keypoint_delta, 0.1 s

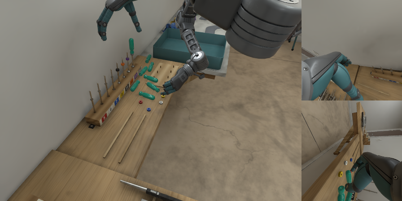R 71 620 808, -72 64 26, -33 0 -94, 27, tips 15 17 124, 15 75 125, 6 44 74, -10 40 66. L -93 246 621, 0 100 0, 92 0 39, 96, tips 15 12 123, 21 -106 124, 4 -106 125, -13 -107 122. Base. Camera 667, 0 65 76, 100 0 0

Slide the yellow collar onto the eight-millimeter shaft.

R498513500500503491505502504t500504500i500496500m500500500r500500499 L500500500 B500500500
